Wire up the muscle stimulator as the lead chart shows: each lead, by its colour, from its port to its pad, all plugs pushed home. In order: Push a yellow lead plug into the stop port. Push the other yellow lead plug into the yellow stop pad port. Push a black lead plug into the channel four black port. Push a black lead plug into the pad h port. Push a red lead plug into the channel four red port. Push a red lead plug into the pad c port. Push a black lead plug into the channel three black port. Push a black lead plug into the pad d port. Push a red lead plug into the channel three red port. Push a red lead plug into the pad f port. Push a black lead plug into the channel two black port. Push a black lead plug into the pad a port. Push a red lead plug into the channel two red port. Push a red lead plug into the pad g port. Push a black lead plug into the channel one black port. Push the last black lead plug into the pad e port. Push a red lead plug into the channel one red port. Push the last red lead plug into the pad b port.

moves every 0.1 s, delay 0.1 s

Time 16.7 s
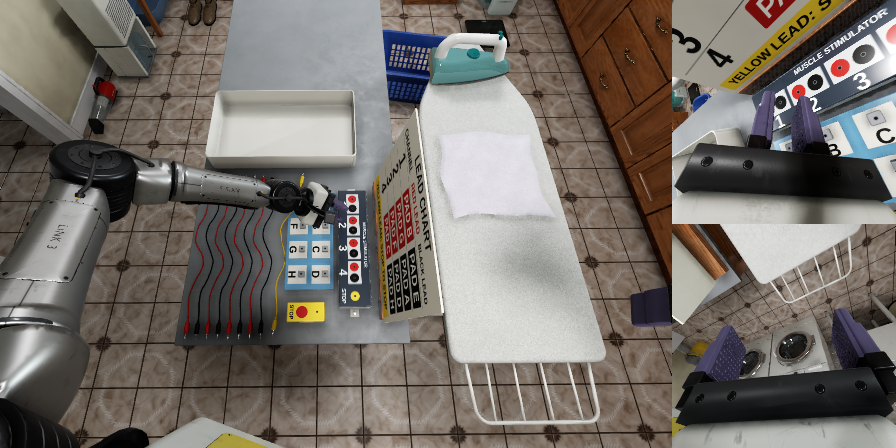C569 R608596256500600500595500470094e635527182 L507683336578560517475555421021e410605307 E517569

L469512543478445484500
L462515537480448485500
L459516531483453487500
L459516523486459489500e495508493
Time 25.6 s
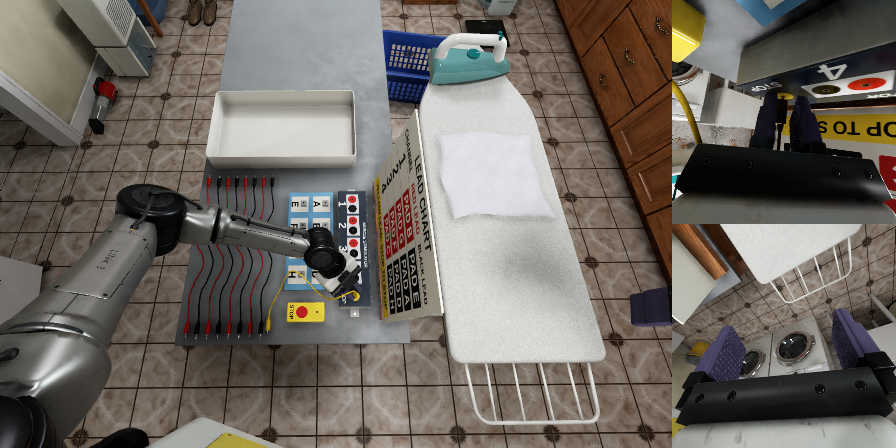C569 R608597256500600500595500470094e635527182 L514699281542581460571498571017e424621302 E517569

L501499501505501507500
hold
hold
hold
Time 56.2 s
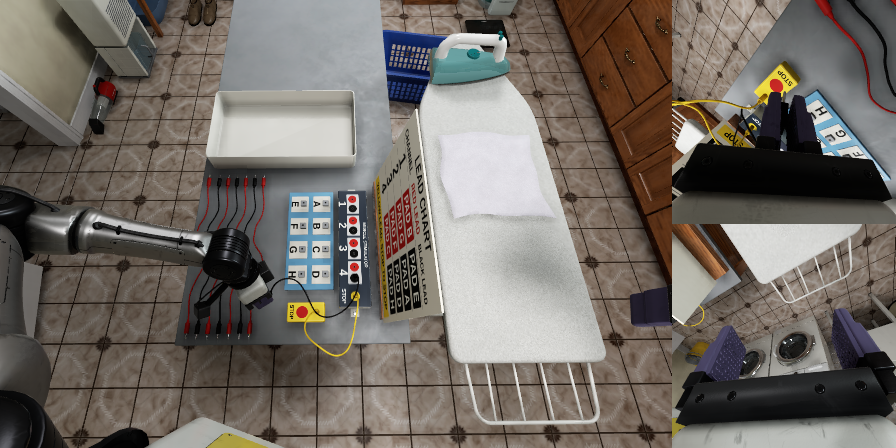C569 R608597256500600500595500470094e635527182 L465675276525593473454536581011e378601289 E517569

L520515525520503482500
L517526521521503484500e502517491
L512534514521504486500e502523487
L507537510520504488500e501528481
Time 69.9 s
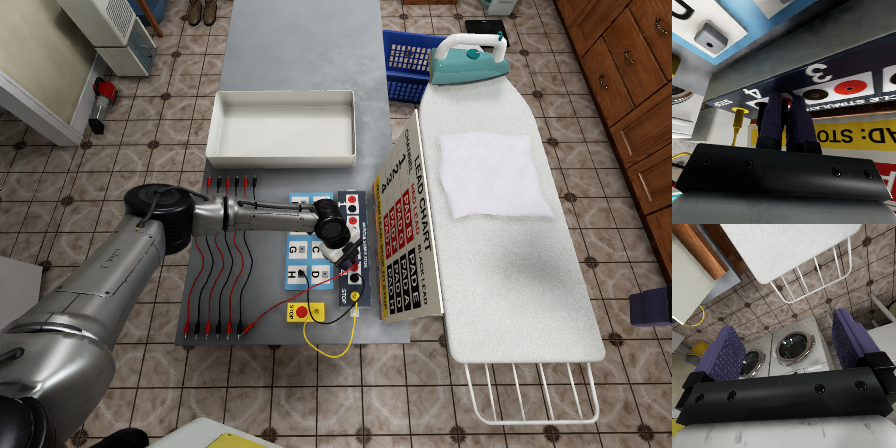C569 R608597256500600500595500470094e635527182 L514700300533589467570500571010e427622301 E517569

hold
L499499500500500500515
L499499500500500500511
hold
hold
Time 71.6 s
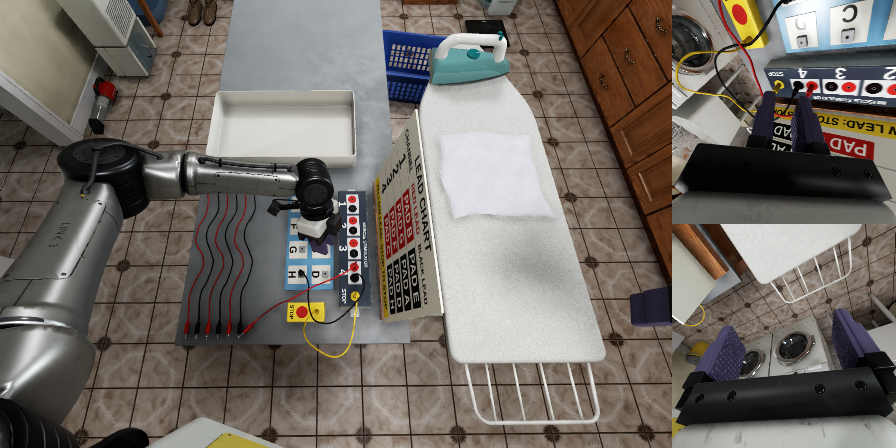C569 R608597256500600500595500470094e635527182 L493670300501590456537541583021e415602310 E517569

L469506474496488526500
L471508474497489526500
L472510473498489526500
L473511473500489526500
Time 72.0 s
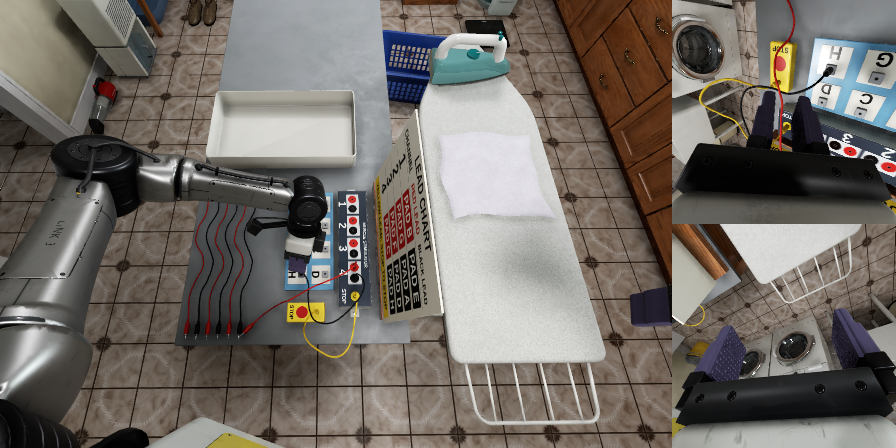C569 R608597256500600500595500470094e635527182 L479672289476583449503553585021e415603310 E517569

L474512474502489525500
L474513475503489525500
L474515476504489525500e504509497
L475517476506488524500
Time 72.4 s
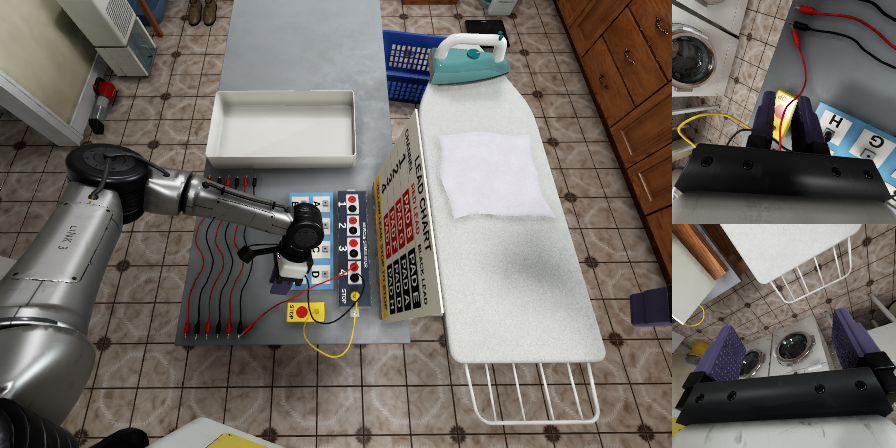C569 R608597256500600500595500470094e635527182 L467678277455571446469545584021e416607308 E517569

L475519478507488523500
L475524479508487523500
L476528480509487521500
L480530484509488518500
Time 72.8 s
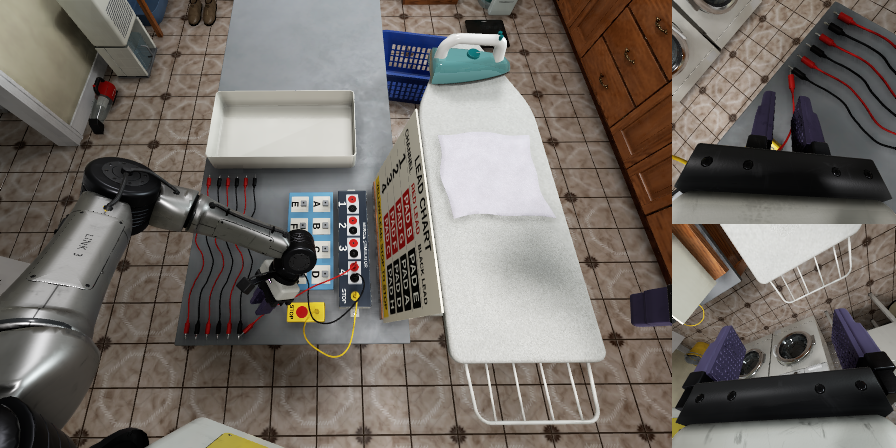C569 R608597256500600500595500470094e635527182 L456687268443559443441519579021e416614304 E517569

L485529488508490514500
L491525492505494508500
L495520496502498503500
L497514499
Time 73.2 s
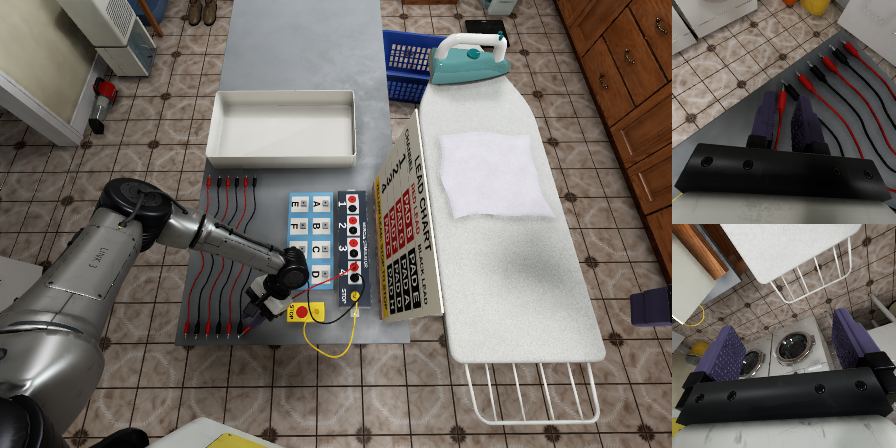C569 R608597256500600500595500470094e635527182 L450699263440554441430500572021e418621300 E517569

L499509499
L500505500e504500501
hold
hold
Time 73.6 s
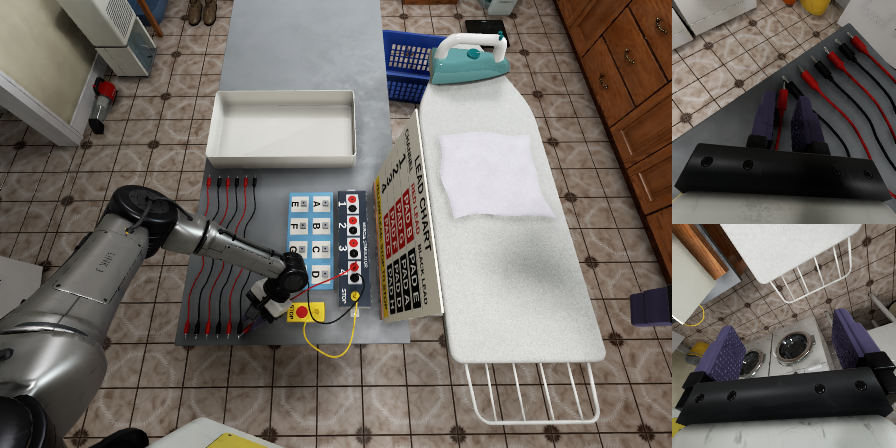C569 R608597256500600500595500470094e635527182 L450703263440554442430500572021e419622300 E517569

hold
hold
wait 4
L491505493
L484510486
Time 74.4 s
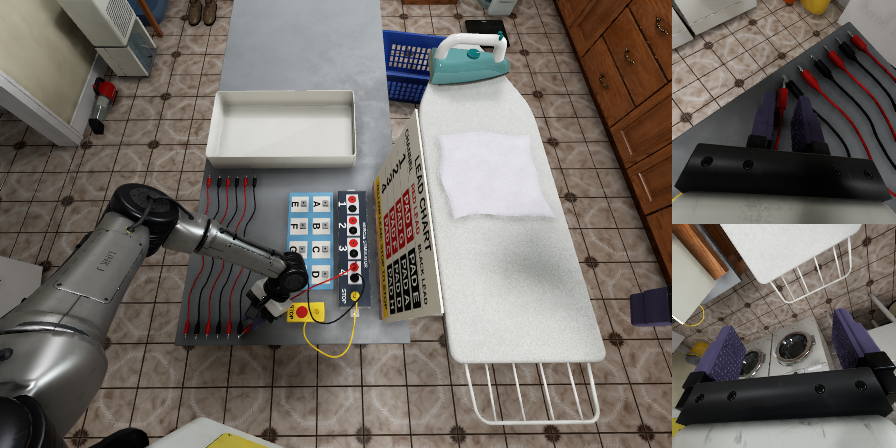C569 R608597256500600500595500470094e635527182 L449703263440555442430500572021e418622300 E517569

L487512488
L495512495
L499509499
L500505499
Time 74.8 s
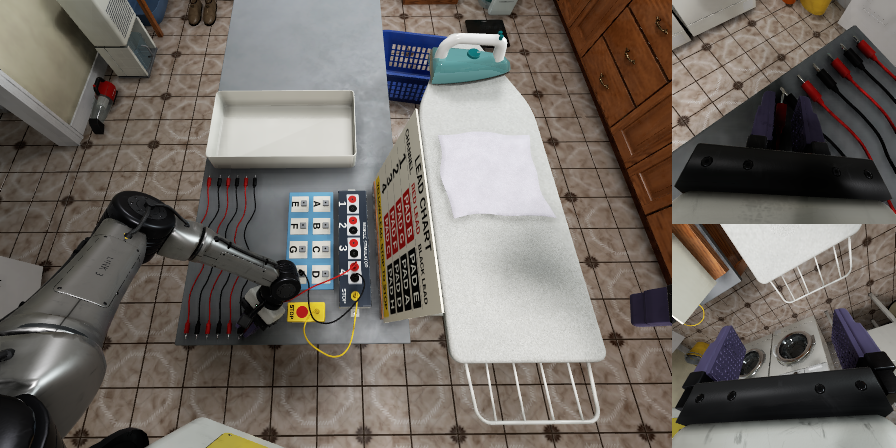C569 R608597256500600500595500470094e635527182 L445708259440555442430500572021e417625297 E517569

hold
hold
L500500500500500500479
hold
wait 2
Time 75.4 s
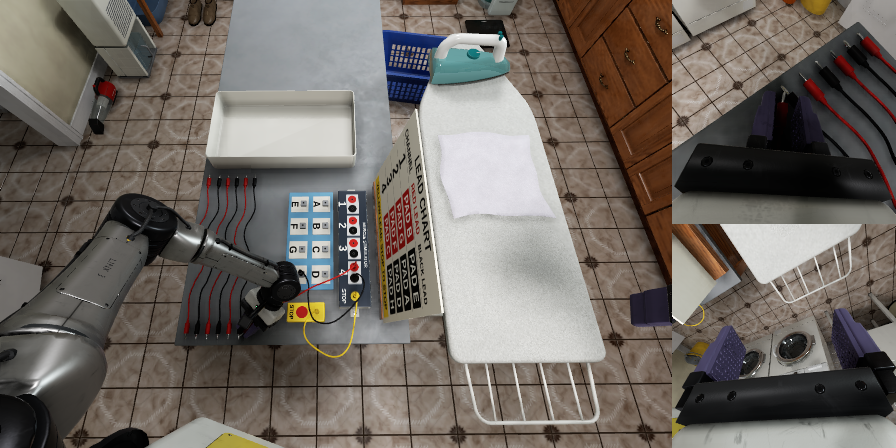C569 R608597256500600500595500470094e635527182 L444709258440554442430500572019e417625297 E517569

hold
L500500501
hold
hold
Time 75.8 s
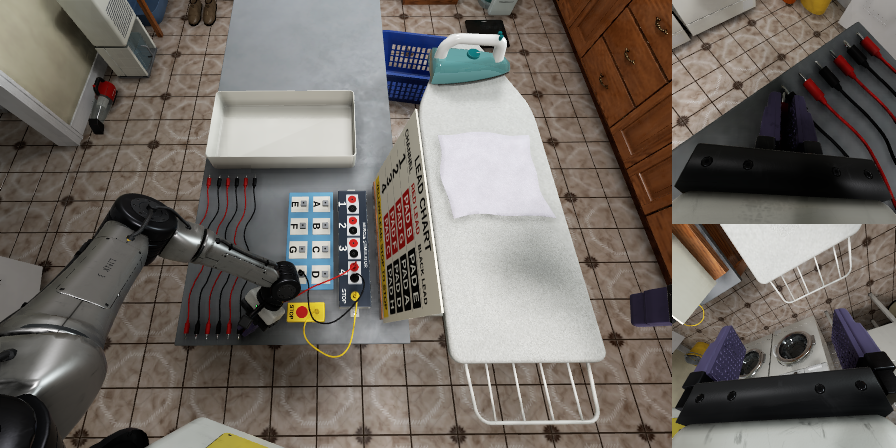C569 R608597256500600500595500470094e635527182 L444709259440554442430500572011e417625297 E517569

hold
hold
L501491501499501498500
L502480503498502495500
L505471508496505490500
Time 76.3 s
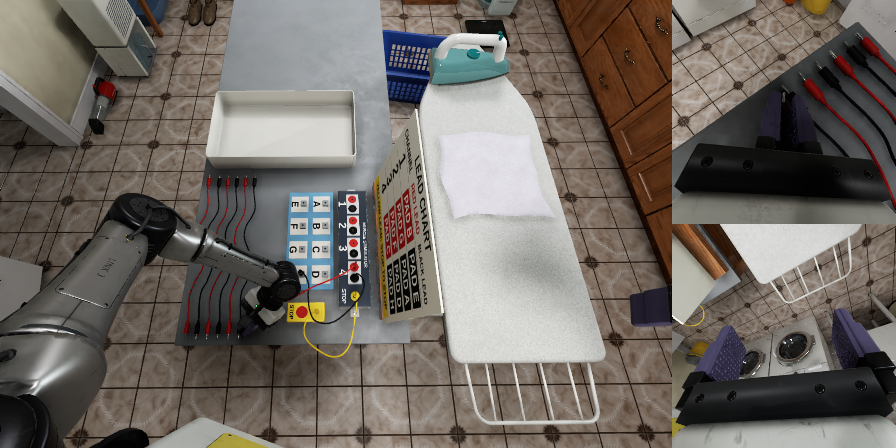C569 R608597256500600500595500470094e635527182 L445706259440555442431502573011e415622298 E517569

L509466513494508485500
L514465518494509480500
L517466522494510477500e486472512
L519469524495510476500
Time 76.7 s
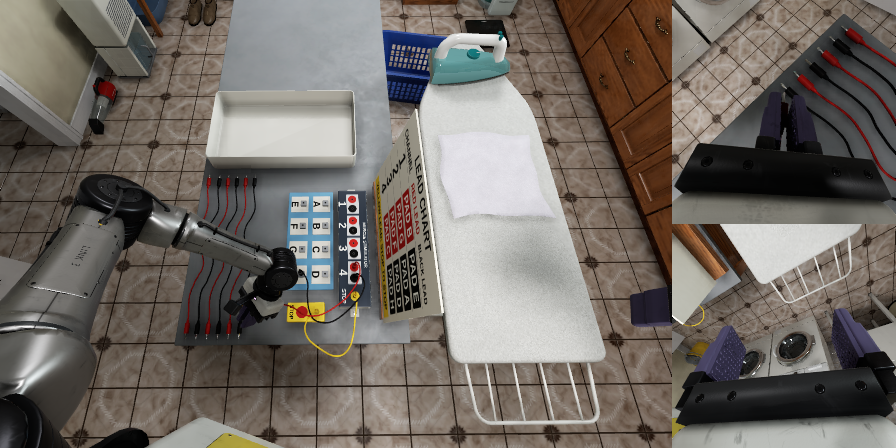C569 R608597256500600500595500470094e635527182 L450691265449565444444525579011e408611303 E517569

L522472526496510475500
L522476526497509474500
L523480527499508474500
L525485529500508474500
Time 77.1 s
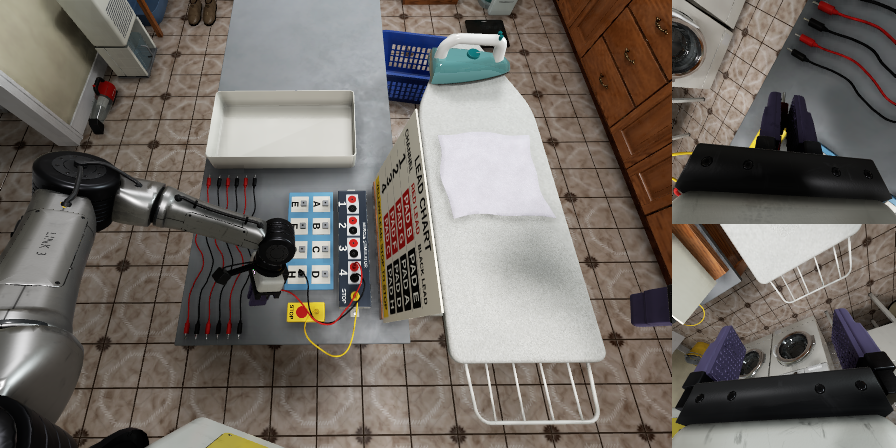C569 R608597256500600500595500470094e635527182 L459680277469578446470546584011e402602305 E517569

L527488530502508474500
L528492530504508474500
L529495531505508474500e497496500
L530499532506508475500e500498501
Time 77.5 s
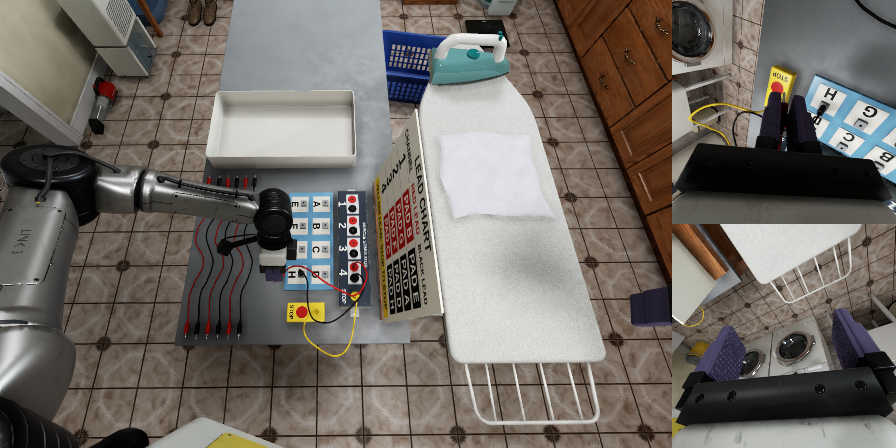C569 R608597256500600500595500470094e635527182 L471675290496587451501549587011e400600305 E517569

L531503533508508475500
L531509532510509475500
L530515531511509477500
L526525528511509478500
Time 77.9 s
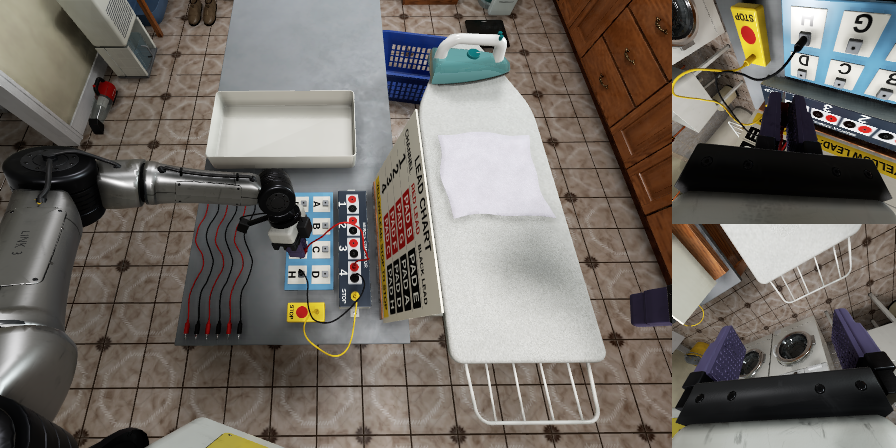C569 R608597256500600500595500470094e635527182 L485677304524589461529532590011e402604305 E517569

L522534522512509479500
L514537514511508483500
L508535508510507487500e508521491
L504529505507504492500
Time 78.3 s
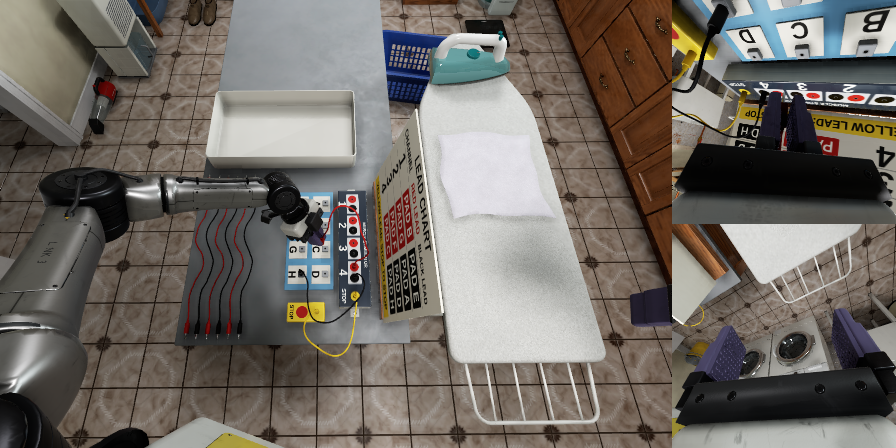C569 R608597256500600500595500470094e635527182 L493691313544585470547507588011e406614301 E517569

L502523501503502496500
L501516500
L500510499
L500504500
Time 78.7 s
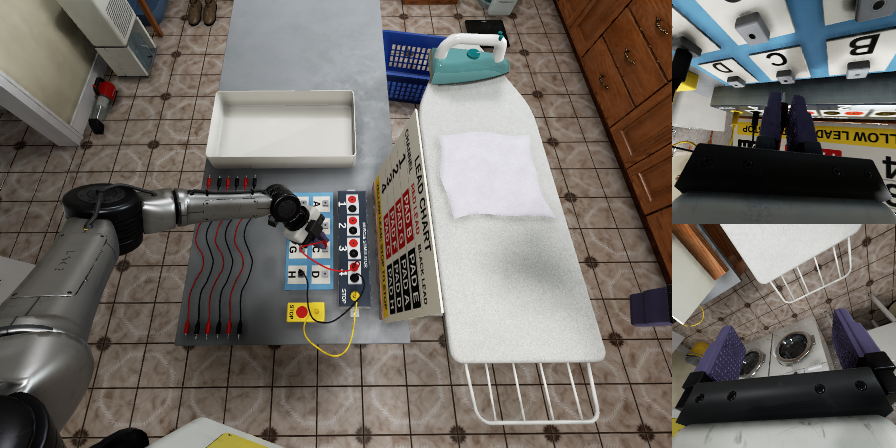C569 R608597256500600500595500470094e635527182 L494700314548583473550500587011e408618299 E517569

hold
hold
hold
hold
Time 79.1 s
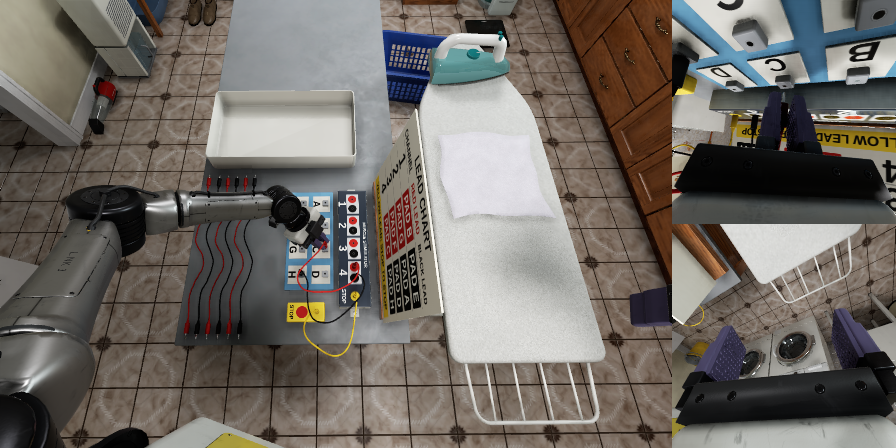C569 R608597256500600500595500470094e635527182 L494700314548583473550500587011e408619299 E517569

hold
hold
hold
hold
